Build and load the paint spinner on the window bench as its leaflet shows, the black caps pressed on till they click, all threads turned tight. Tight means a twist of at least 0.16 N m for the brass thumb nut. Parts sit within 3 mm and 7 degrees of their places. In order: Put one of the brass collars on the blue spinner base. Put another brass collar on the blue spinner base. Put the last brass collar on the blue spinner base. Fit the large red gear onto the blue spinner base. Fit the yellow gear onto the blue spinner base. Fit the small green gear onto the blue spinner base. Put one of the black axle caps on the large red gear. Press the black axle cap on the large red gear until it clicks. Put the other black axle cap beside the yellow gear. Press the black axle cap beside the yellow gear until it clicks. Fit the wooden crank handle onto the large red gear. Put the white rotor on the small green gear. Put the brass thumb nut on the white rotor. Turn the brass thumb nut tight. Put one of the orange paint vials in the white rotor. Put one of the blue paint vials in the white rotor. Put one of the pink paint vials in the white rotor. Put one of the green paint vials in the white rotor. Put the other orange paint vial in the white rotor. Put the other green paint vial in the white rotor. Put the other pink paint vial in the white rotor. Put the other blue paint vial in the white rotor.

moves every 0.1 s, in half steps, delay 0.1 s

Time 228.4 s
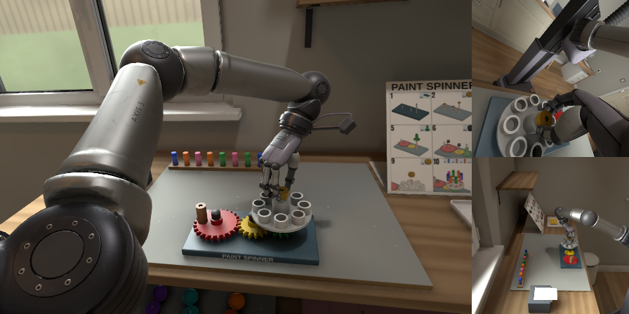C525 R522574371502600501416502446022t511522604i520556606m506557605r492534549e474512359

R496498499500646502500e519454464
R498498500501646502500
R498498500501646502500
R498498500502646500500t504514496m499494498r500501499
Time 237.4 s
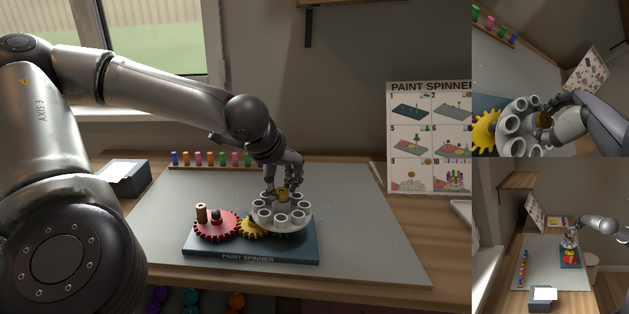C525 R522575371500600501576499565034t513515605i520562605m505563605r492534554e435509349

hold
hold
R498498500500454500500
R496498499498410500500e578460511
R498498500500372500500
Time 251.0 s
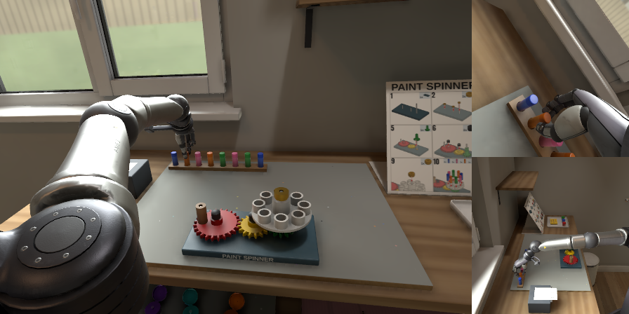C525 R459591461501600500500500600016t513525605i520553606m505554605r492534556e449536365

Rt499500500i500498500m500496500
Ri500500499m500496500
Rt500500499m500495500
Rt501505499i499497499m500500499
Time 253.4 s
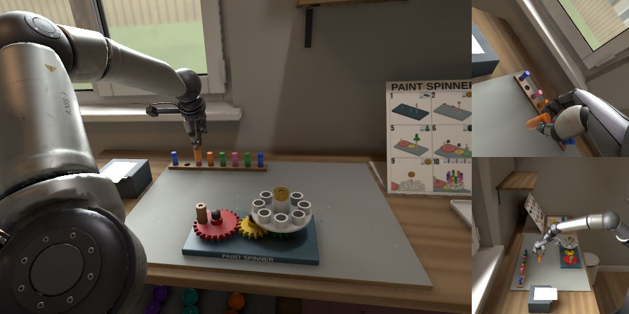C525 R474570428500600501503499600012t512526605i520551605m505551605r492535550e440503346

R564476368498506500500
R566478370
R566478370500506500500
R568480371500506500500
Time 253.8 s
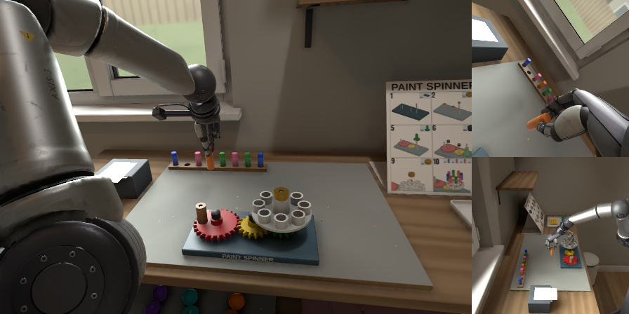C525 R483567410501600501505499600012t512526605i520551606m505551605r492535549e444490334

R570482371500508500500
R571486374498508500500
R573488374498508500500
R576492377498508501500e520480462
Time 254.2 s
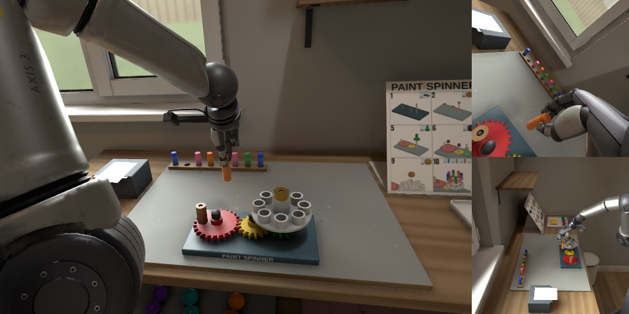C525 R494564390501600501509499600012t512526605i520551606m505551605r492535549e447483323

R580494380498508501500e512492486
R580498386498508500500e506502516
R581502401498508500500e513510538
R578506421500508498500e524514551
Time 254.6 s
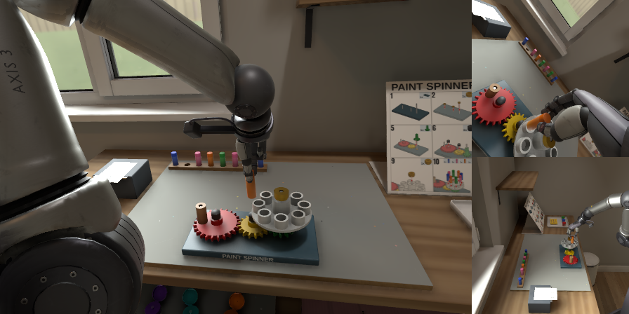C525 R508563369500600501513499599012t512526605i520551606m505551605r492535549e450481319

R567514449e533516558
R552518472t501505499i499496499m500499500e537514549
R532514489r500500501
hold
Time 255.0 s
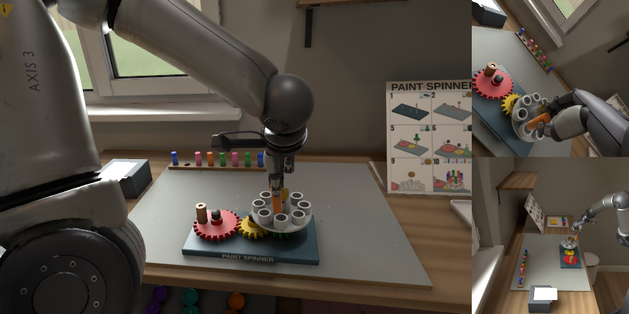C525 R519566360501600501516499599012t512526605i520551606m505551605r492535549e455483327

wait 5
R498500500
hold
hold
hold
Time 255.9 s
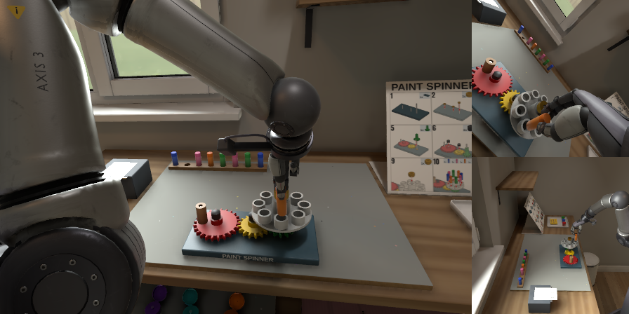C525 R520567360501600501516499599012t512526605i520551606m505551605r492535550e457484329

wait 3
R499504498507500506500e515502508
R501508496512500511500e528504513
R501512496512500509500e530504514
R501510496509500506500e522502510
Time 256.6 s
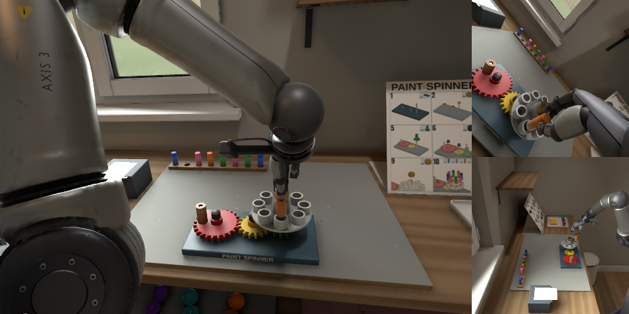C525 R520568360498600504516496599012t512526605i520551606m505551605r492535550e458484329

R499510498
R498510500
R498514500
R498516500
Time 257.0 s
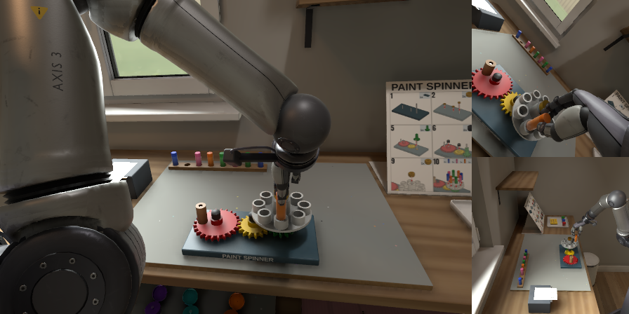C525 R520569360496600507516494598012t512526605i520551606m505551605r492535550e461484331

R498520500
R496520499
hold
R498508500
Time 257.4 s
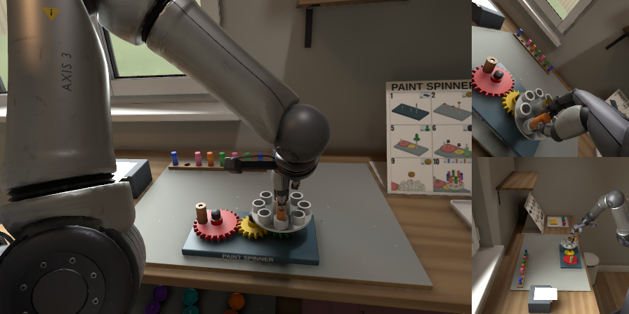C525 R520573360496600507516494598012t512526605i520551606m505551605r492535550e463484332

hold
hold
hold
Rt501504499i500497499
Rt500501500i500499500m500499500
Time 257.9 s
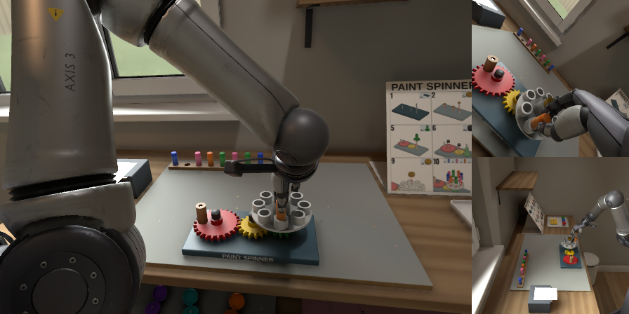C525 R520573360496600507516494598012t512526605i520551606m505551605r492535550e464485332

Rt500499500i500501500m500501500
Rt500498500i500502500m500502500
Rt500497500i499504500m500504500
Rt500496500i499505500m500505500
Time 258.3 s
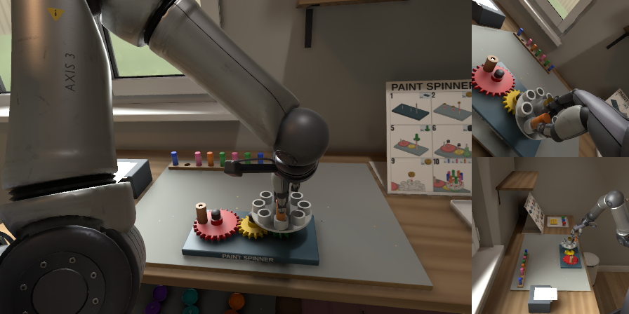C525 R520573360496600507516494598015t512525605i520552606m505552605r492535550e464485332

Rt500496500i500506500m500505500r500499502
Ri500504499r500499504
Rt501499500r500499504
hold
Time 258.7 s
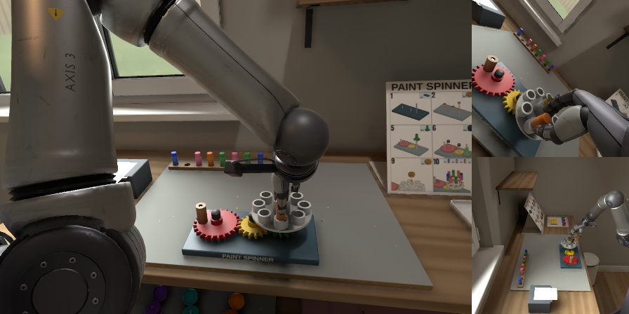C525 R520573360496600507516494598025t512521605i520558606m505557605r492534552e464485332

Rr500500502
hold
hold
R495480505t500499500i501501500m500502500
R488462514500498500500
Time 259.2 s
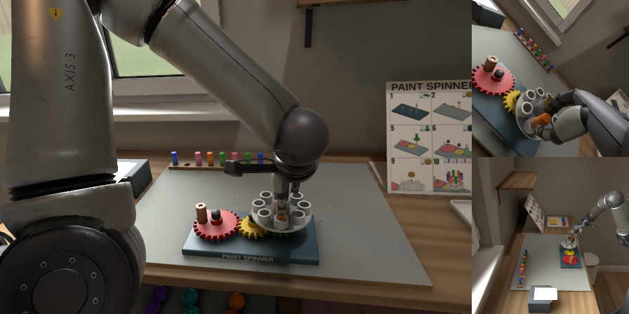C525 R520573360496600507516494598026t513520605i519559605m505558605r492534555e464485332

R470458538498496500500
R451466564499492498500
R434478591497490497500
R423486609497488497500
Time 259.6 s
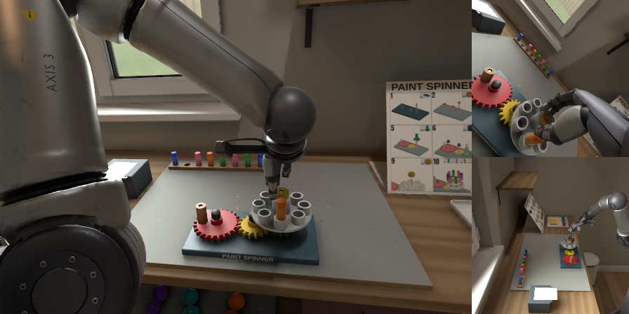C525 R516568366496600506514495599028t512520605i520559605m505560605r492534556e457485332

R417492615497488497500
R412496618499488498500
R412500618498490500500
R412504618498490500500e471520509
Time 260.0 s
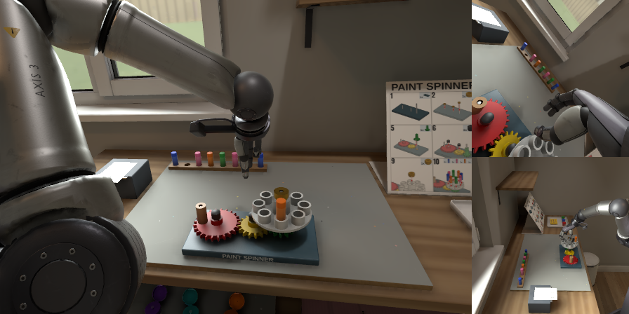C525 R504566385498600504507496600028t512519605i520559605m505560605r492534556e446490335

R412506618498490500500e495506503
R412506618499490498500e509498504
R415504617500490498500e511506515
R414506619500490498500e498524531
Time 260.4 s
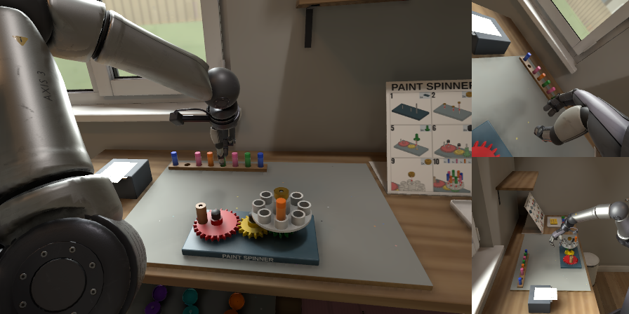C525 R491568404498600501502499600028t512519605i520559605m505560605r492534556e443492336

R414508619500492498500e487540542
R414512619500492498500
R415514617500492498500
R415518615500492498500
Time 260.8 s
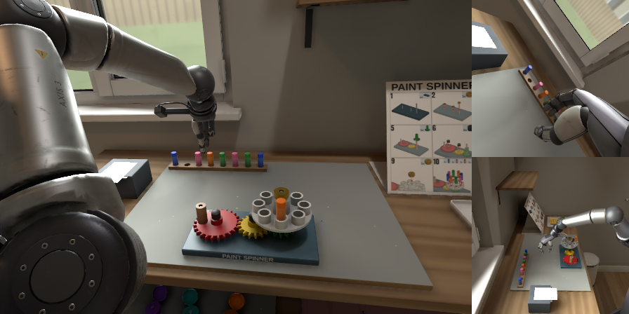C525 R478569423499600501497499600028t512519605i520559605m505560605r492534556e442497342

R415520615
R415524615500494500500
R415528615500494500500
R418532611
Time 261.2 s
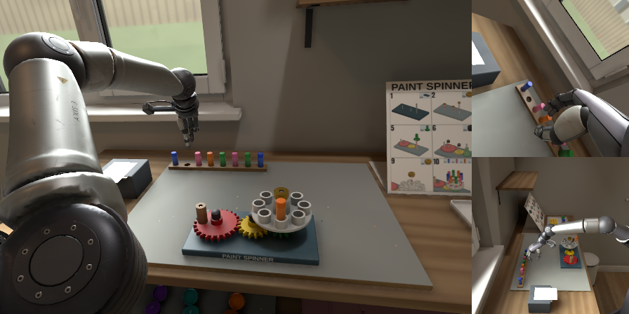C525 R465572442500600500494500600028t512519605i520559605m505560605r492534556e440509351

R428538599500496498500
R438544583
R454546561
R467544539
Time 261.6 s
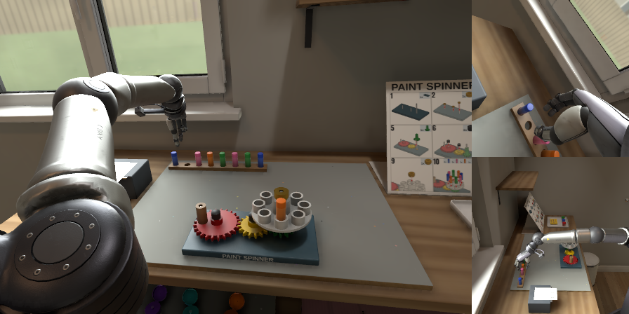C525 R455578456500600500492500600028t512519605i520559605m505560605r492534556e444525361

R483530520
R490516508
hold
hold
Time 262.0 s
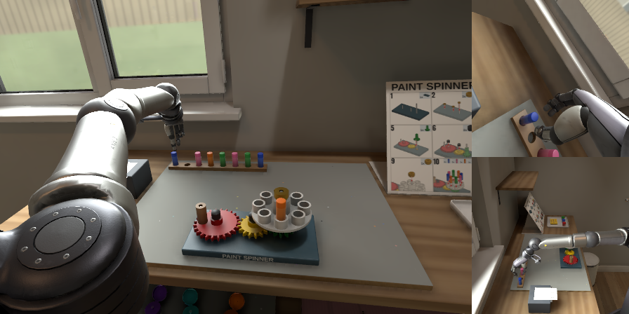C525 R451584462500600500491500600028t512519605i520559605m505560605r492534556e448534364

hold
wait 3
R501496496
hold
hold
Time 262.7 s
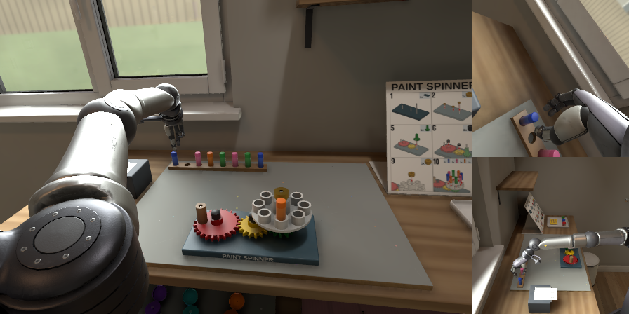C525 R451584462500600500491500600028t512519605i520559605m505560605r492534556e448534365

R499496498
hold
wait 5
R492512500500498500500
R487526501
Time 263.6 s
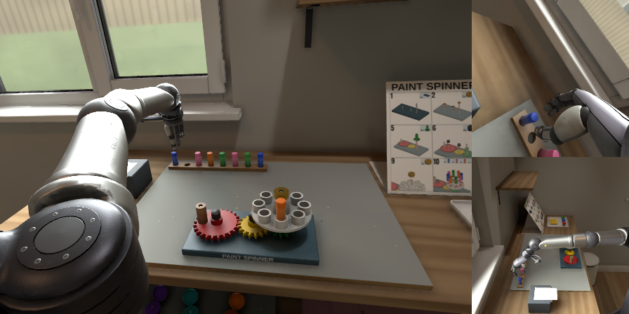C525 R451584462500600500491500600028t512519605i520559605m505560605r492534556e448534365

R485536502
R487534503t500501500
R492526500i500499500m500498500
R496516499
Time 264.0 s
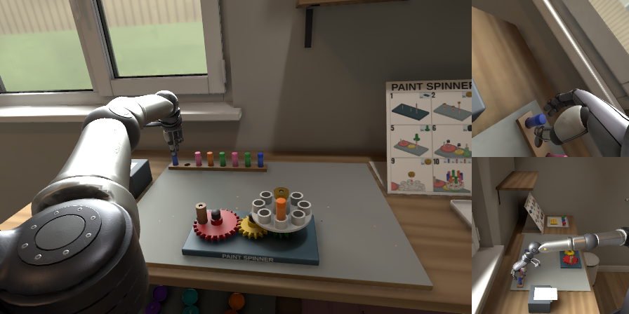C525 R449589462500600500491500600027t512520605i520559605m505560605r492534556e449538365

hold
hold
R499500498
Rt500505500i500496500m500496500
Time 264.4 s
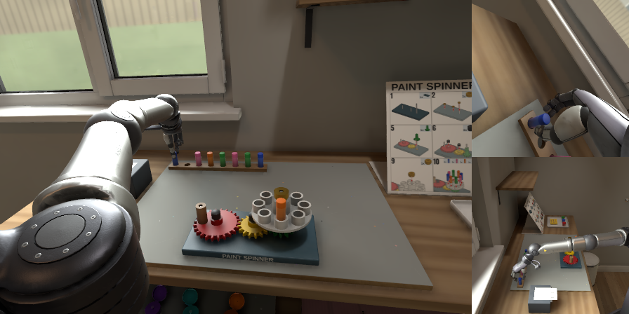C525 R449591463500600500490500600026t512520605i520559605m505558605r492534556e449539365

Rt500506500m500495500
Rt500506500i500496500m500495500
Rt500506500i500495500m500495500
Rt500505500m500495500
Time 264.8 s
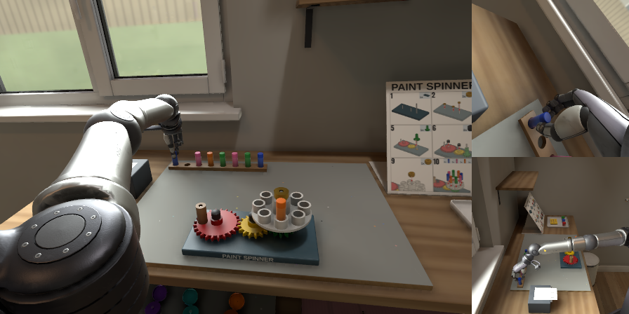C525 R449591462500600500490500600015t513526605i520554605m505553605r492534556e449539365

Rt500501500i500495500m500495500
Rt500505498i499499499m500499499
Rt501508497i499499499m500499498r500500498
Rt501509497
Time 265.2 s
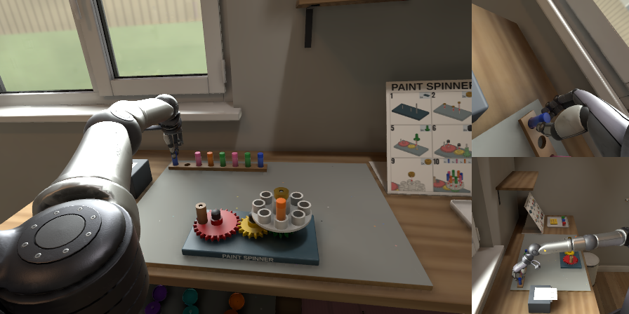C525 R449591462500600500490500600013t512526605i520552605m505551606r492534556e449539365

Rt501508498i499496499m500496499r500500497
R499496498
hold
Rr500500498
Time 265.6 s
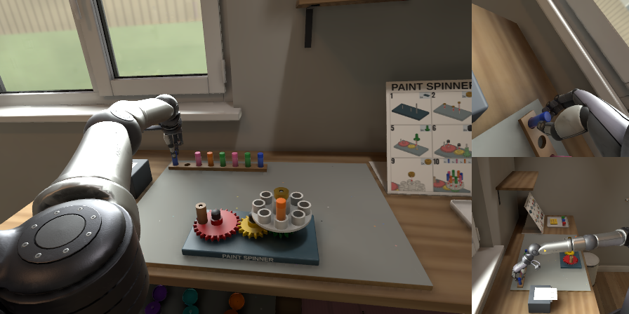C525 R449591463500600500490500600012t513528605i520553605m505551606r492534553e449539365

hold
hold
R499476496r500501498
R502454492
R515434475
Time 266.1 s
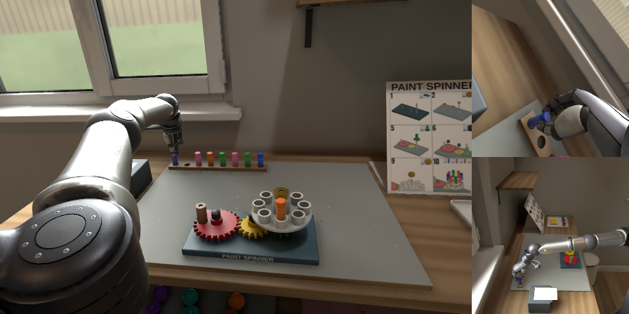C525 R449590462500600500490500600012t513528605i520553605m505551606r492534550e449539365

R528426453
R546428425
R559434404
R569446390
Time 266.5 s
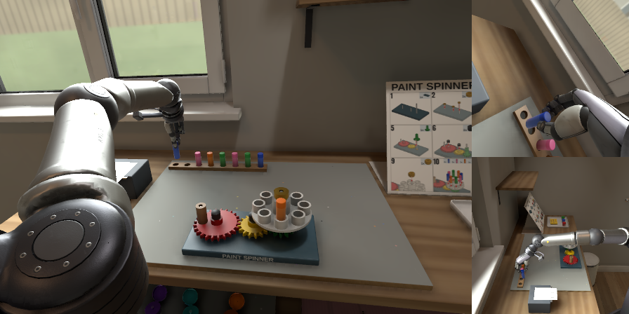C525 R454579456500600500490500600012t513528605i520553605m505551606r492535549e443527361

R572454384
R575462381e491404436
R575466381e514400436
R576470379e527404435
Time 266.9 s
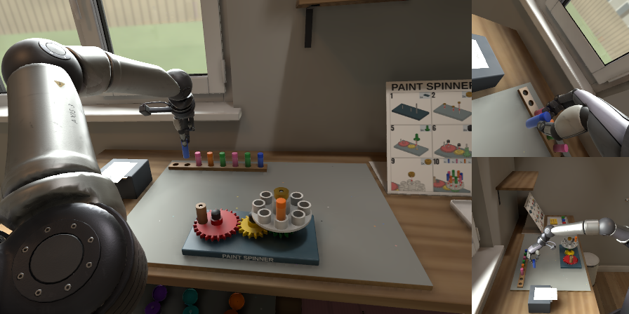C525 R465572438500600501491499600012t513528605i520553605m505551606r492535549e438511352

R576472379
R576476379t499507498
R578476379
R578478379
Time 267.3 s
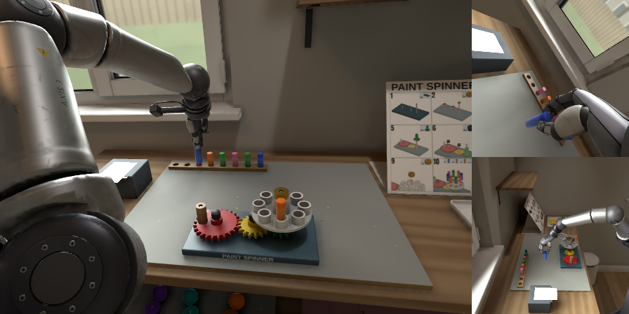C525 R477568419500600501491499600012t512528605i520553605m505551606r492535549e442497341

R578480379
R576484379
R575486381
R577486381
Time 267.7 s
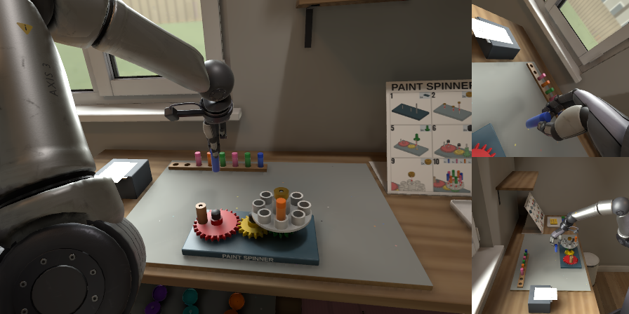C525 R490565400500600501491499600012t512528605i520553605m505551606r492535549e447488332

R577488381
R575492381e530478470
R573496382e516494494
R566502393e508506517
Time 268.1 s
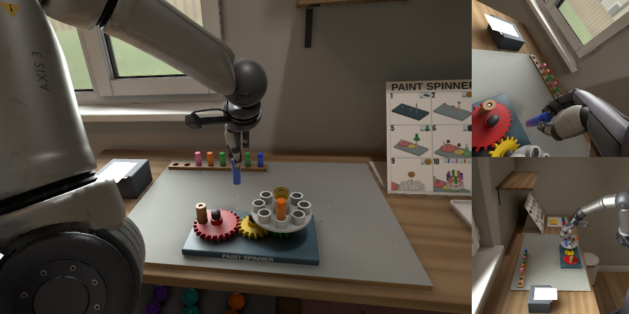C525 R502563381500600501491500600012t512528605i520553605m505551606r492535549e452483325

R558506407e515508522
R545514429e517510529
R531518450e517512531
R518516471t501507498m499496498e510512527
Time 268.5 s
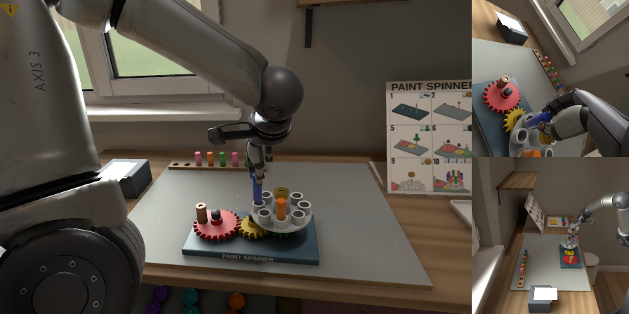C525 R511565367500600500491500600012t512528605i520553605m505551606r492535549e455483327

Re504510517
hold
hold
hold
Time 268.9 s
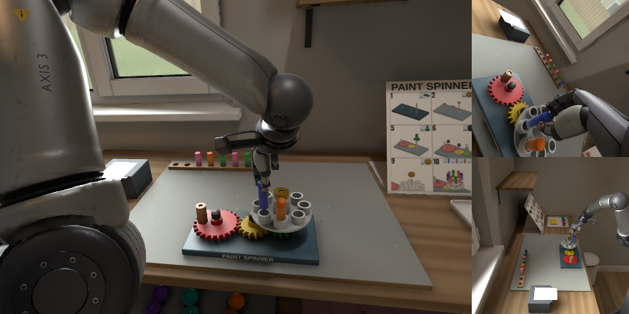C525 R513566365500600500491500600011t512528605i520553605m505550605r492535549e456485330

hold
hold
R498500500
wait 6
R499504496507500504500e512500501
R500510494511500505500e522498503
R502512492511500505500e520502511
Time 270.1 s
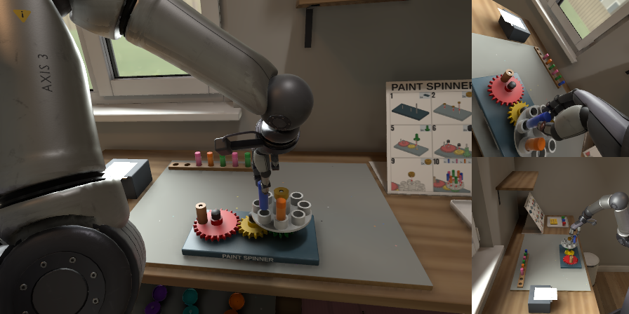C525 R513567365500600500491500600011t512528605i520553605m505550605r492535549e456485330

R501512496e513506516
R499512498e506508516
R496512499502500500500e505506512
R496514499
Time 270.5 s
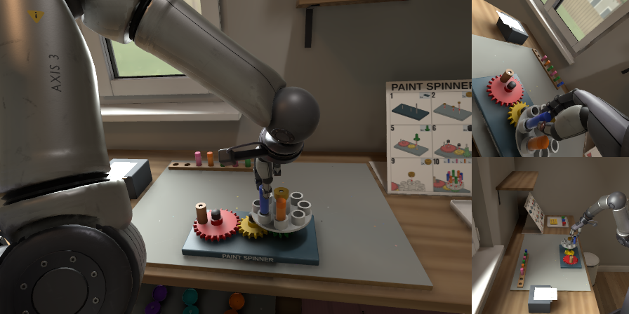C525 R513569364498600505491495599011t512528605i520553605m505550605r492535549e458485332

R498516500
R498520500
R498520500
R498514500
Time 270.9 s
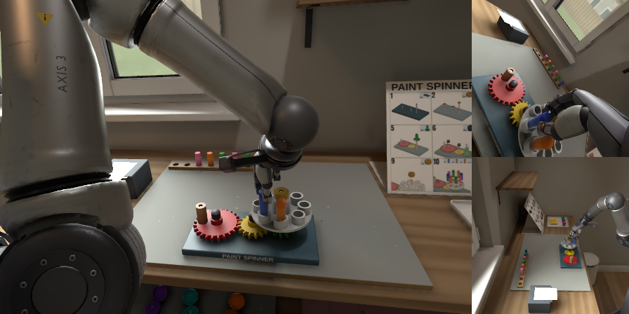C525 R513571364498600506491494599011t512528605i520553605m505550605r492535549e460486334

hold
hold
hold
Rt500505499i500497500m500498499
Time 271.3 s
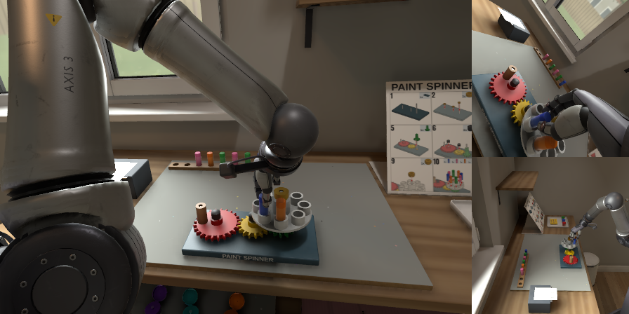C525 R513573364498600506491494599011t512528605i520553605m505550605r492535549e461486334

Rt500502500i500499500m500499500
Rt500499500i500501500m500501500
Rt500498500i500502500m500502500
Rt500497500i500504500m500503500
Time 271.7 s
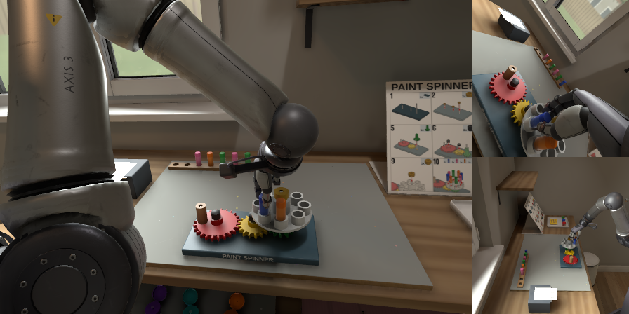C525 R513573364498600506491494599014t512526605i520553606m505552605r492535549e461486334

Rt500496500i500505500m500504500
Rt500495500m500505500r500499503
Ri500501500r500499504
Rm501503500r500499505
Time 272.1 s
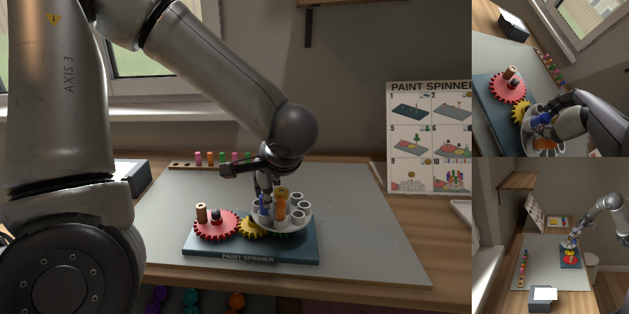C525 R513573364498600506491494599023t512522605i520558606m505556605r492534551e461486334

hold
Rt501500500r500500502
hold
Rr500500501
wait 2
R495478503t500498500i500502500m500501500
R493458513
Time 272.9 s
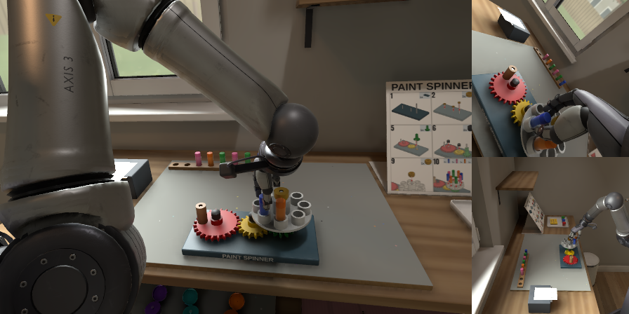C525 R513573364498600506491494599025t513521605i520558606m506558605r492534555e461486334

R480450540498500500500
R464456571
R449472603496500499500
R440484623
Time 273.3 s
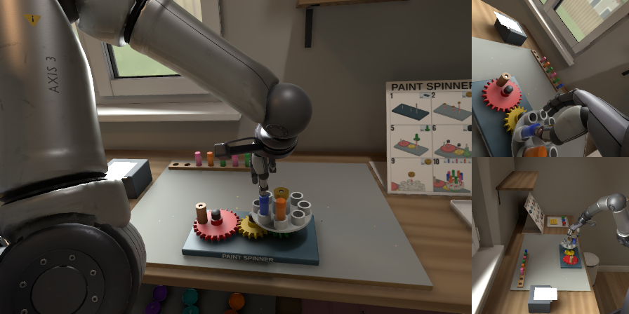C525 R511567369498600505491495599028t513519605i520559606m506559605r492534556e455487333

R436496632499500498500
R433502634499500498500
R433508634498500500500
R433512634498500500500
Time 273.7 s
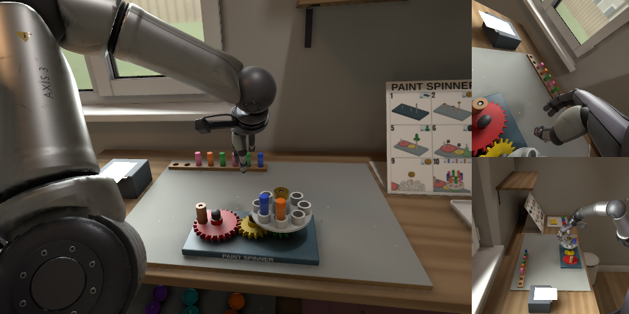C525 R502566389499600503491497600028t512519605i520559606m506559605r492534556e446492338

R433516634
R433518634498500500500
R433520634
R435522634
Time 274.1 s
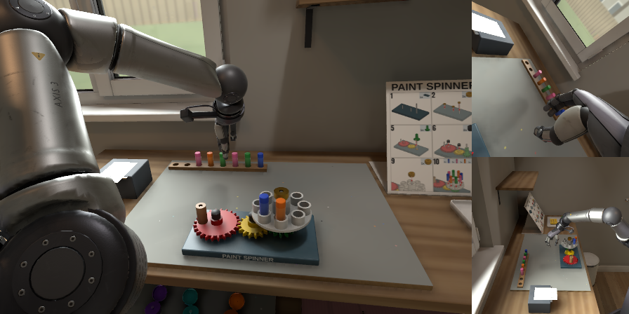C525 R492568411499600501491499600028t513519605i520559606m506559605r492534556e442500345

R436526632500500498500
R436530630
R439534629500500498500
R439536627
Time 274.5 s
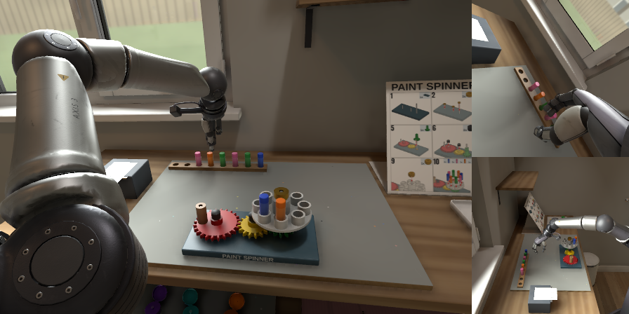C525 R482572432500600500491500600028t513519605i520560606m506559605r492534556e442510353

R446540616
R454542602
R464542576
R475540551
